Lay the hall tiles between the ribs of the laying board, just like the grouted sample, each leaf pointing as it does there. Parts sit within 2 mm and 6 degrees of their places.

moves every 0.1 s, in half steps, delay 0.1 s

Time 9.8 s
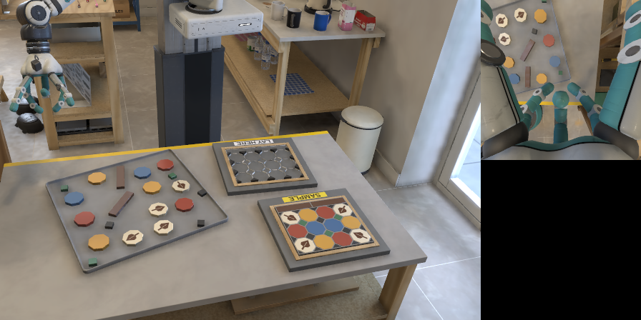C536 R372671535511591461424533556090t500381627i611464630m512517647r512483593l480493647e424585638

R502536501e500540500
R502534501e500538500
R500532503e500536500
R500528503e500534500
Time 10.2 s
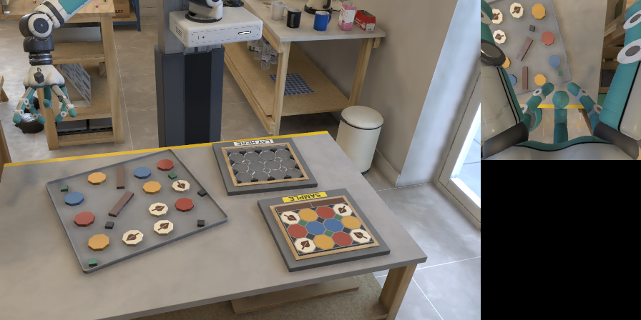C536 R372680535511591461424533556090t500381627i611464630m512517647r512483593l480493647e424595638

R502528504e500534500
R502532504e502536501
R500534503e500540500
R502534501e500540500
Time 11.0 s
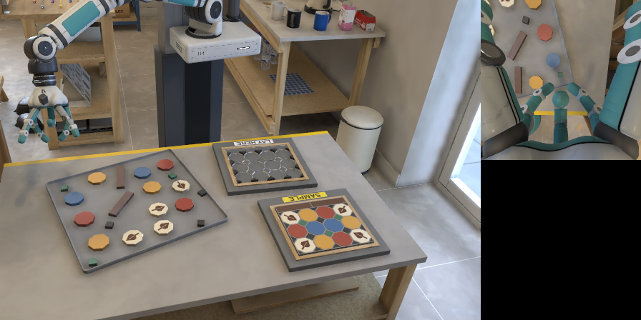C536 R372696535511591461424533556090t500381627i611464630m512517647r512483593l480493647e424611638

R503530503e500534500
R502532504e500534500
R500530503e500536500
R500530503e500536500
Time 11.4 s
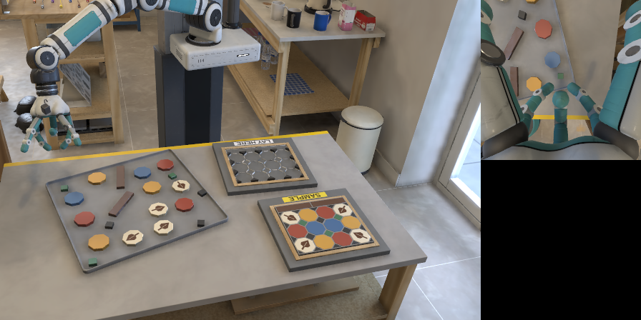C536 R372702535511591461424533556090t500381627i611464630m512517647r512483593l480493647e424617638

R500532503e500536500
R500532503e500536500
R502530501e500536500
R502530501e500536500
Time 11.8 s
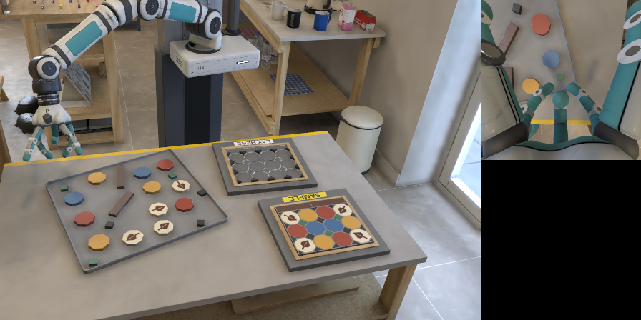C536 R372711535511591461424533556090t500381627i611464630m512517647r512483593l480493647e424626638

R500532503e500536500
R500530503e500536500
R500532503e500536500
R502532501e500536500
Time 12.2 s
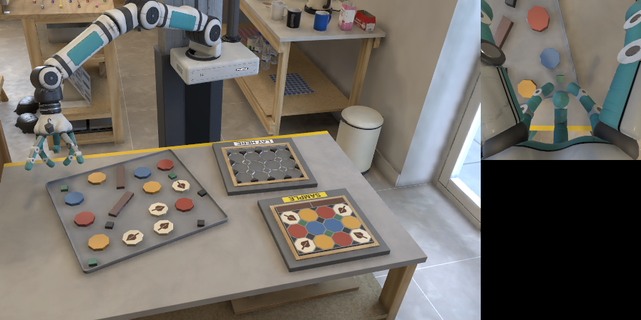C536 R372717535511591461424533556090t500381627i611464630m512517647r512483593l480493647e424632638

R503532503e500534500
R500530503e502534501
R500530503e500536500
R500532503e500536500
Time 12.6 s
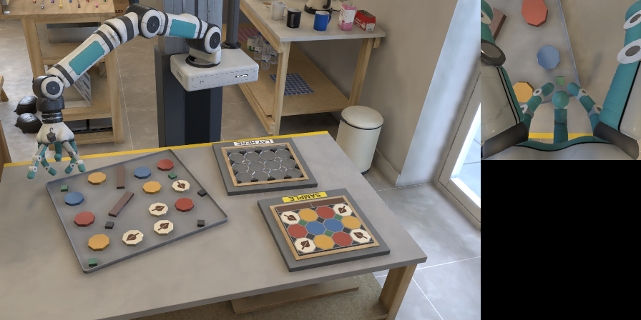C536 R372725535511591461424533556090t500381627i611464630m512517647r512483593l480493647e424639638

R502530501e500534500
R502526501e502532501
R500518503e502530501
R500510503e502522501
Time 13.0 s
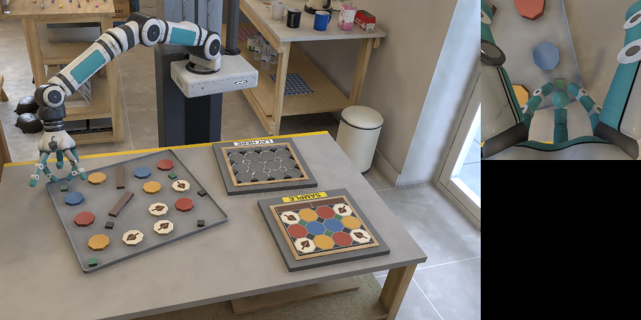C536 R372732535511591461424533556090t500381627i611464630m512517647r512483593l480493647e424648639

R500502503e502512501
hold
hold
R503512505500502500500
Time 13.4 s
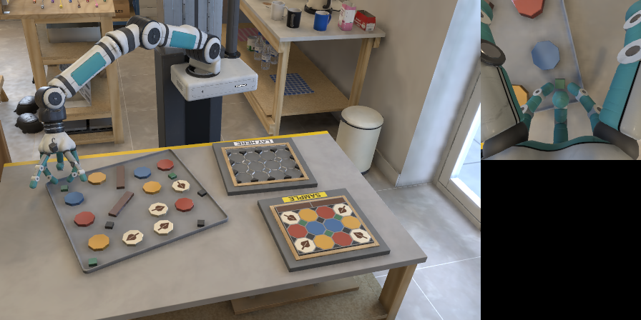C536 R372733535511591461424533556090t500381627i611464630m512517647r512483593l480493647e424650639

R505526509500504500500
R504524508
R502514504
hold
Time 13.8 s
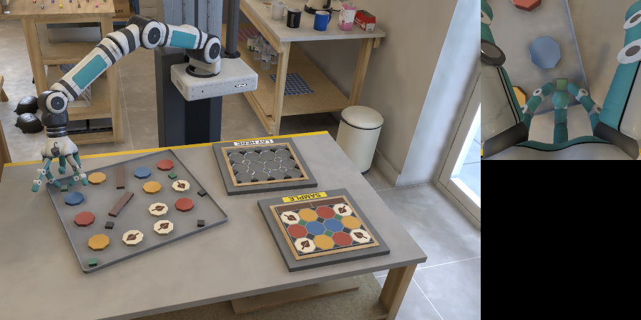C536 R373738536510591461425533557090t500381627i611464630m512517647r512483593l480493647e424650639

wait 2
R500498503
hold
R499500502
hold
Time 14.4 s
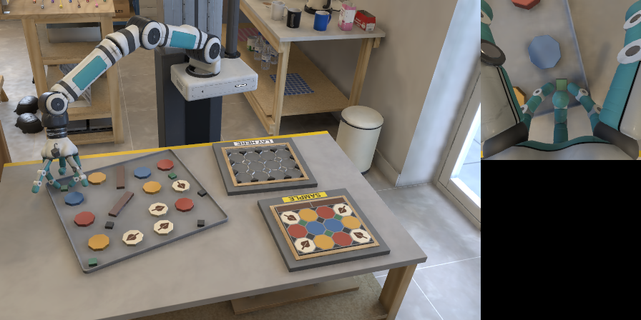C536 R373738536510591461425533557090t500381627i611464630m512517647r512483593l480493647e424650639

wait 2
Rm498497500l504501500
hold
Rm498497500
Rm498497500l503501500
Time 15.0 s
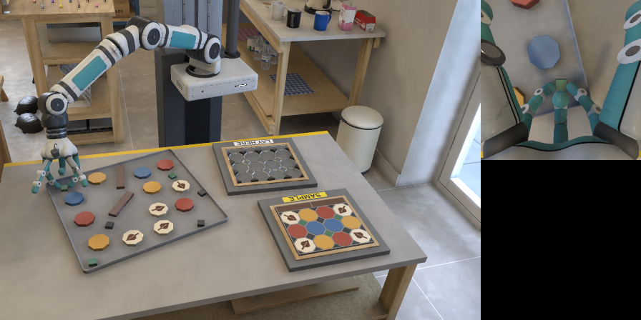C536 R372739536510591461425533557089t500381627i611464630m510515647r512483593l483494647e424650639

Rm498497500l503501500
Rm498497500l503501500
Rm498497500l503501500
Rm498497500l503502500
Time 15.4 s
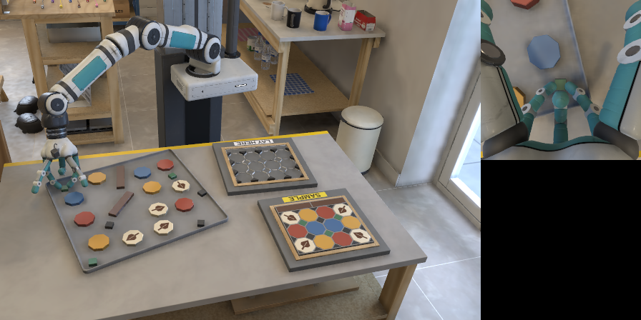C536 R372738536510591461425533557087t500381627i611464630m509512647r512483593l485495647e424650639

Rm497497500l503502500
hold
R502498501m496498499l503503500
Rm494496498
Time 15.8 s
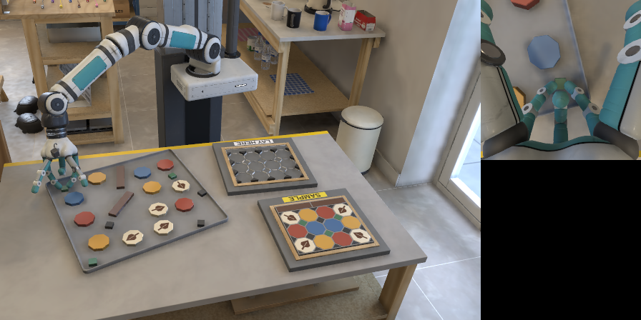C536 R372738536510591461425533557086t500381627i611464630m509511649r512483593l486495648e424650639

R502498501m493495496l503504499
R500486503
R505472504
R527460509499498502500
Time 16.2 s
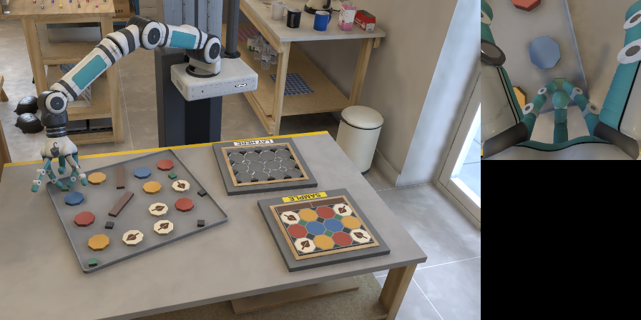C536 R373736536510591461425533557084t500381627i611464630m506509648r512483593l485496650e425649639

R553456517
R582462525500496500500
R606472531500494500500
R618484536500492500500
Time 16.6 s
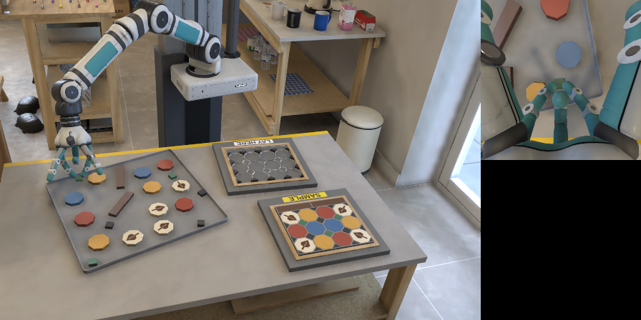C536 R387729540511591461423533555084t500381627i611464630m506509647r512483593l484497650e431637643

R619492537501492498500
R619496537501490498500
R619498537500490500500
R619498537500488500500
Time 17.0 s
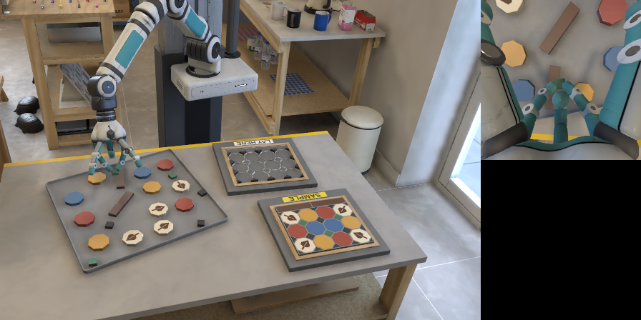C536 R413727548513591461420533550084t500381627i611464630m506509647r512483593l484497650e444621650

R619498534501488498500
R619498534501488498500
R619498537501486498500
R618498536500484500500
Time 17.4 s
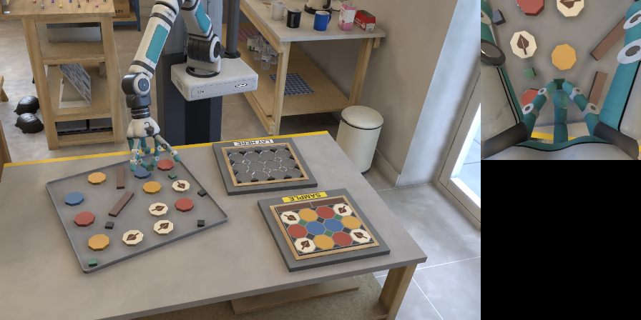C536 R443727556517591463415532541084t500381627i611464630m506509647r512483593l484497650e458611658

R618498536500484500500
R618498536501484498500
R618498536501484498500
R618498536500482497500
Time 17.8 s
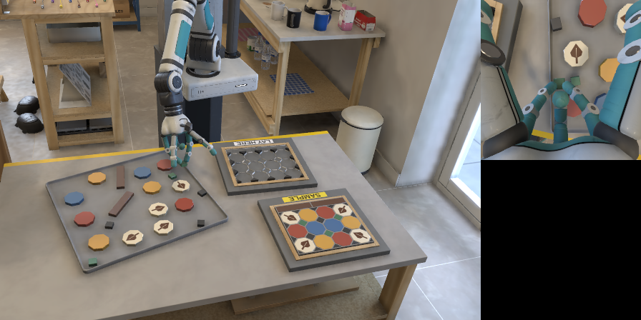C536 R467728563520592465411532532084t500381627i611464630m506509647r512483593l484497650e465607663

R618498536498480499500
R616498534500480500500
R617498533501480498500
R616498534501480498500
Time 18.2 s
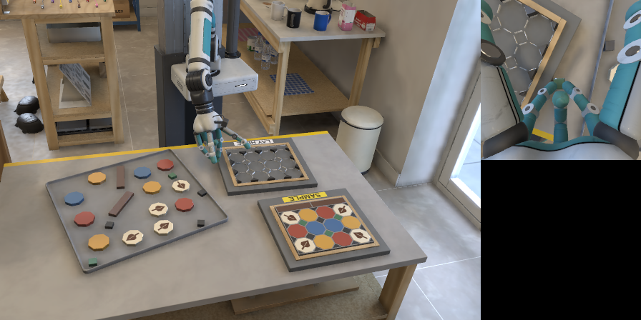C536 R493728571525592469407532519084t500381627i611464630m506509647r512483593l484497650e473605668

R616498534501480498500
R618500536500480497500
R616500534500482497500
R612500533500482500500
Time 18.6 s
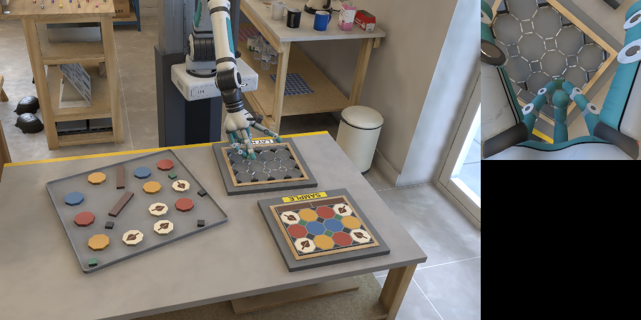C536 R523728579530592473405532503084t500381627i611464630m506509647r512483593l484497650e482604670

R606500531500482500500
R590504526500484497500
R569506520500488497500
R543506514
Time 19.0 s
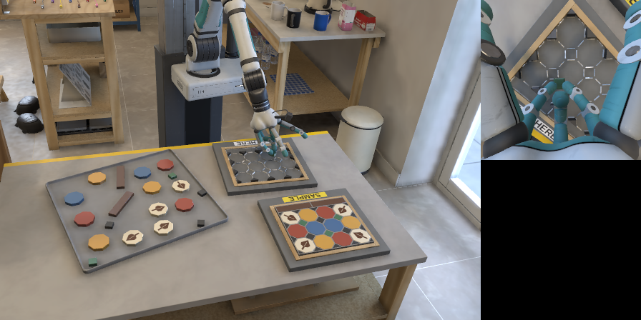C536 R544729585533592477406532492084t500381627i611464630m506509647r512483593l484497650e489606670

R522504508501496498500
R507504503
R500506500
hold
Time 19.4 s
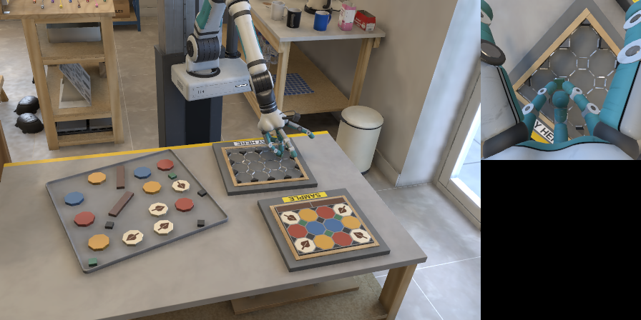C536 R547731586534592478406532490084t500381627i611464630m506509647r512483593l484497650e491606669

hold
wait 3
R496498499
hold
hold
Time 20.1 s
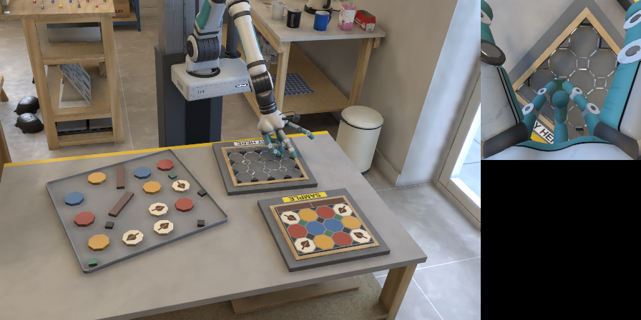C536 R547731586534592478406532490084t500381627i611464630m506509647r512483593l484497650e491607668

hold
hold
hold
R497498500
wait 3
R494498498505506494500
R491498495510510488500
R489498494513512484500
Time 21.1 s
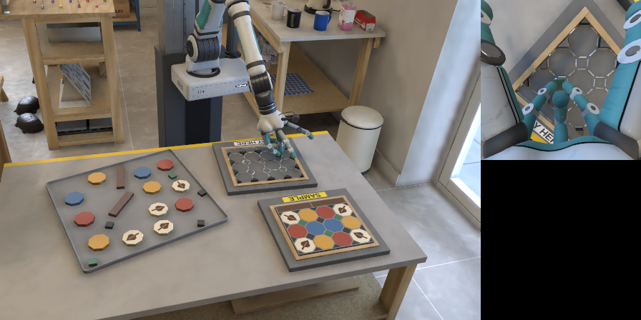C536 R546731585535591479406534493084t500381627i611464630m506509647r512483593l484497650e490607668

R491498495511510486500
R494496498508506491500
hold
hold
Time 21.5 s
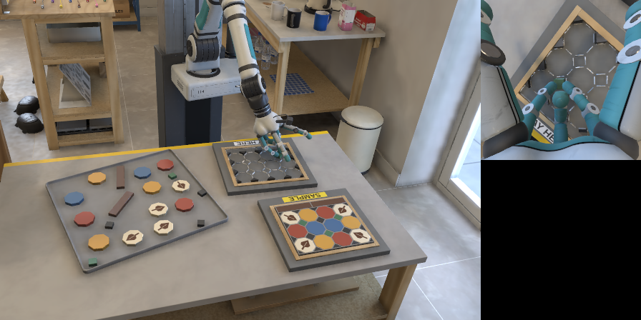C536 R545731584542589483410543502084t500381627i611464630m506509647r512483593l484497650e489608665

hold
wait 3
R499500502
R499504502
R499510502
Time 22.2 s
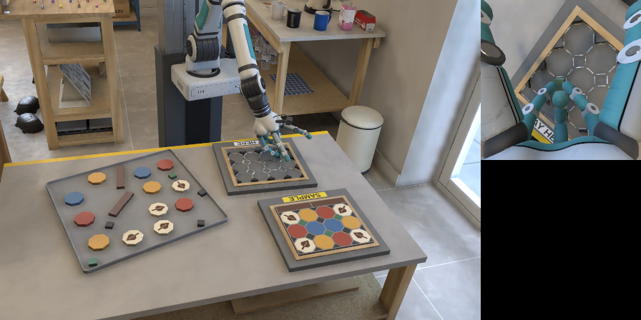C536 R545731584542589483410543502084t500381627i611464630m506509647r512483593l484497650e489608665

R497514500
R497512500
R497508500
hold
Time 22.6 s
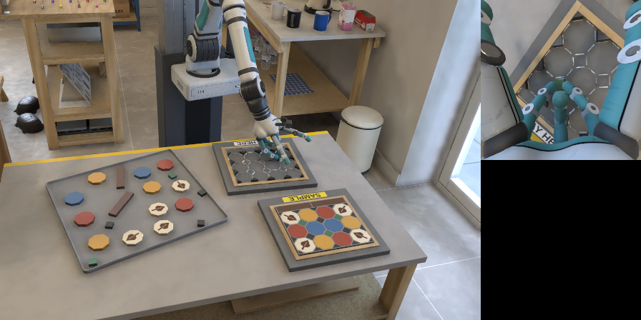C536 R545734584542589484410543502084t500381627i611464630m506509647r512483593l484497650e489609664

R499500502
hold
hold
Rm502503500l497497500
Rl498495500
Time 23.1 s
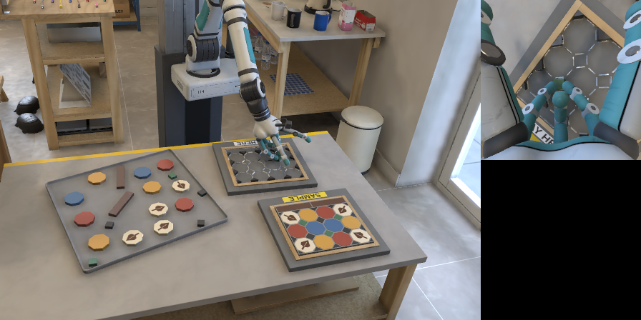C536 R545734584542589483410543503084t500381627i611464630m506509647r512483593l484497650e490609663

Rl498494500
Rm502503500l497497500
Rm502503500l496500500
Rm503503500l496501500
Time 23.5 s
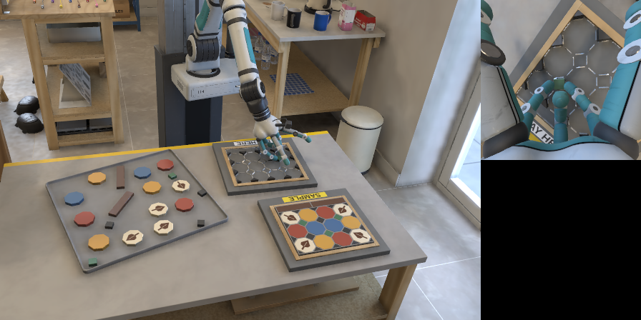C536 R545734584542589483410543503086t500381627i611464630m508512647r512483593l482491649e490609663

Rl496501500
Rm503503500
Rm502503500l499500499
Rl500500499
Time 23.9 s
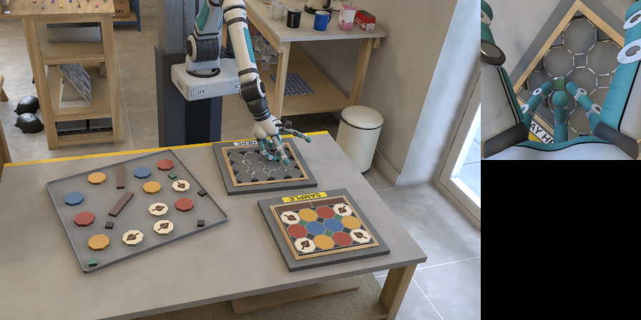C536 R545734584542589483410543503089t500381627i611464630m511515647r512483593l478493649e490609663

Rm501501500l501501499
Rl502501499
R499496502l502501499
R499484502l502501499
R494474498500502500500l501500499
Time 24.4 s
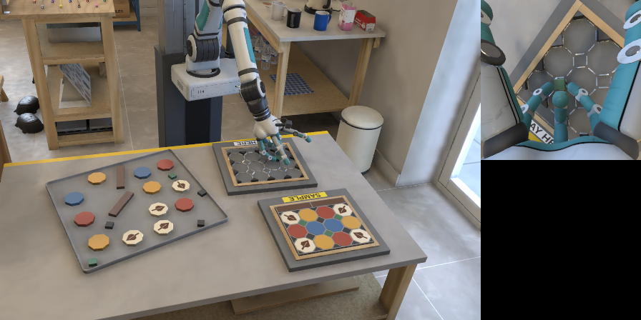C536 R545734584542589484410543503090t500381627i611464630m512516647r512483593l480494648e490609664

R483476483500508500500
R469486462499514502500
R452492438497522503500
R437494421497530503500
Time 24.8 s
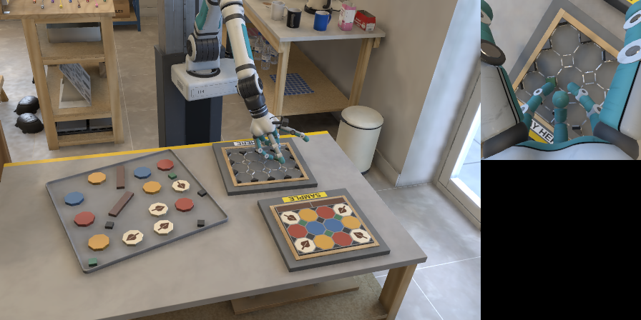C536 R541730578540589480410543509090t500381627i611464630m512516647r512483593l481494647e488608665

R431494414499532504500
R431494411498532506500
R431498411496530505500
R429498412496530505500
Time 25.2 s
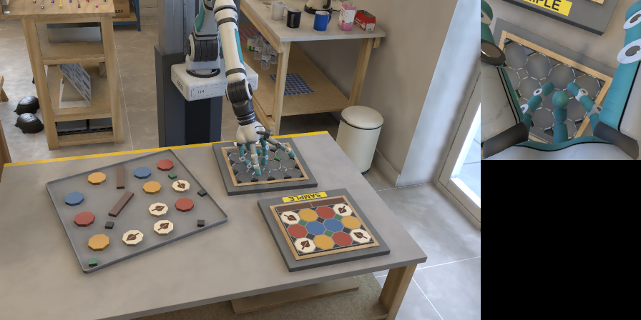C536 R525729558531590470414540530090t500381627i611464630m512516647r512483593l481494647e485611658

R429498412498530506500
R431496411498530506500
R432498409498528506500
R431498411498526506500
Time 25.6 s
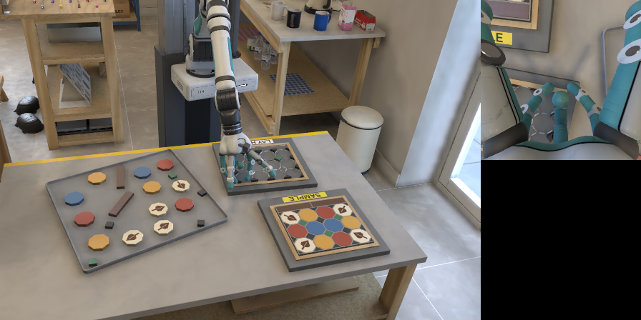C536 R508729535519591463422537551090t500381627i611464630m512516647r512483593l481494647e482620645

R431498411498526506500
R432498412498526506500
R434502413499526504500
R437506419499522504500
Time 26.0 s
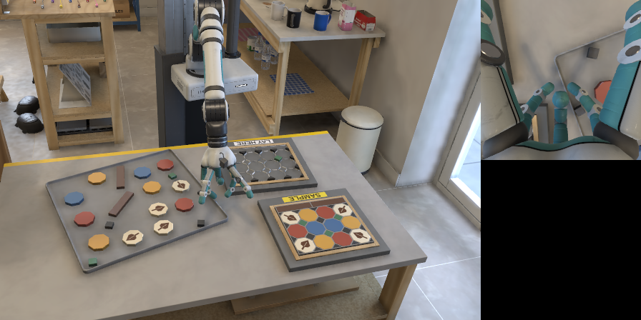C536 R493730515508591460433534565090t500381627i611464630m512516647r512483593l481494647e479632634

R449512433499518504500
R462518449497514503500
R474518469497510503500
R485514483
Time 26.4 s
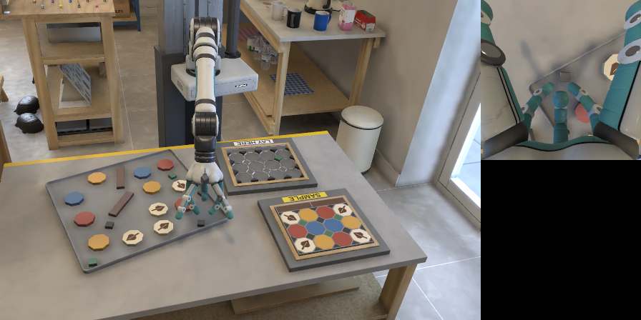C536 R484733504502592460439533572090t500381627i611464630m512516647r512483593l481494647e477642627

R495506493
hold
hold
hold
hold
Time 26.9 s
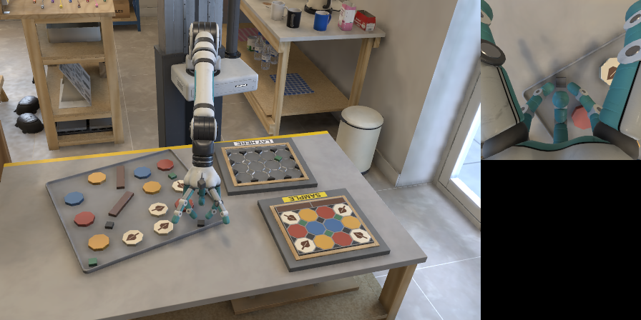C536 R482735502501591459440533573090t500381627i611464630m512516647r512483593l481494647e477646625

R502498504
R503498503
hold
hold
hold
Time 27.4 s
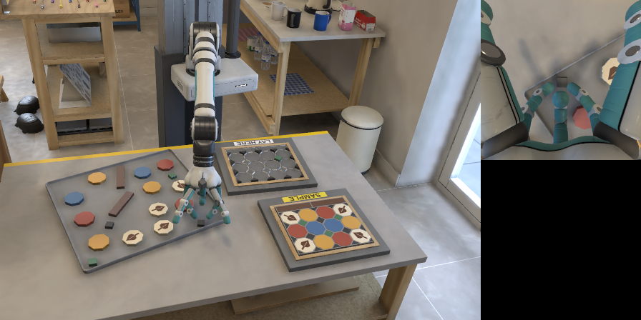C536 R483735502501591459440533573090t500381627i611464630m512516647r512483593l481494647e477646625

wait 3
R499504502
R497510500
R498514499
R500512500
R499506502
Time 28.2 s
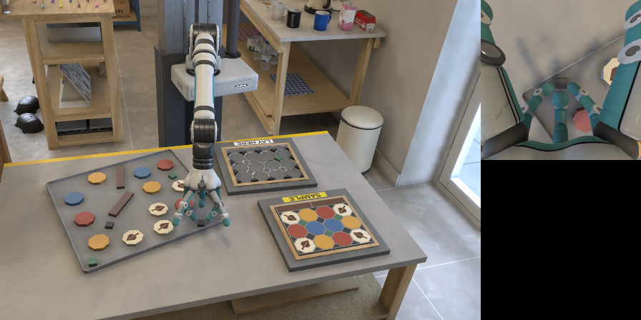C536 R483737502501591460440533573090t500381627i611464630m512516647r512483593l481494647e477648624

hold
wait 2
Rm498497500l503501500
hold
Rm498497500l503501500
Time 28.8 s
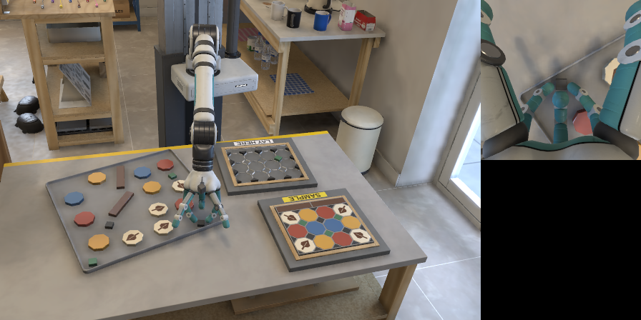C536 R482738502501591459440533573089t500381627i611464630m511515647r512483593l481494647e477648624

Rm498497500l503501500
Rm498497500l503501500
Rm498497500l503501500
Rm498497500l503501500
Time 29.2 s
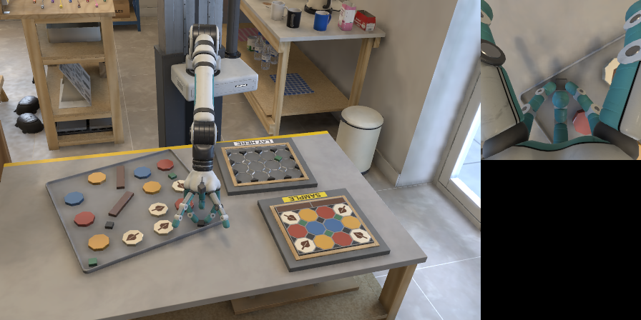C536 R482738502501591459440533573087t500381627i611464630m509512647r512483593l485495647e477648624

Rm498497500l503501500
Rm498497500l503501500
Rm497497499l503501500
Rm496496498l503502500
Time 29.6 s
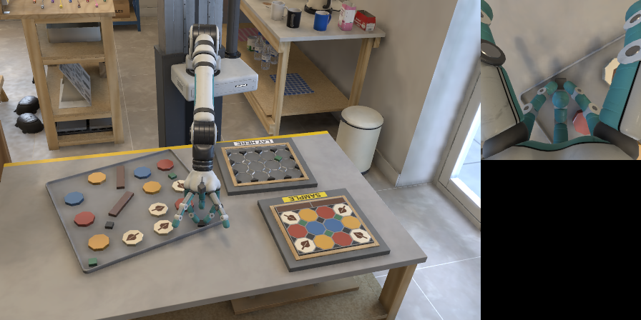C536 R482738502501591459440533573085t500381627i611464630m508510648r512483593l487495648e477648624

Rm494495496l504502499
R500496503m493495496l505503498
R500486503l507505496
R503470505m493496496
